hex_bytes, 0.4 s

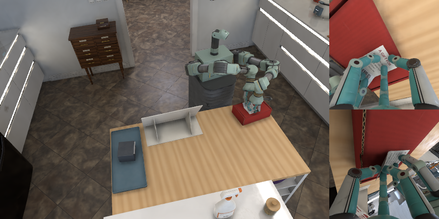R 534 1262 1239, -13 77 -62, 10 -61 -78, 4, tips 0 -16 145, 6 -2 146, -8 2 147. L 562 1275 1176, 0 100 -1, 33 -1 -94, 22, tips 0 19 146, 16 -9 146, -16 -9 146. Base. Camera 1370, -6 72 69, 100 8 0

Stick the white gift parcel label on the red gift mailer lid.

7FF802805800800800B488006FA8148CA8A280F74D882805800800800800800800D59800800800800800800800800800800800800
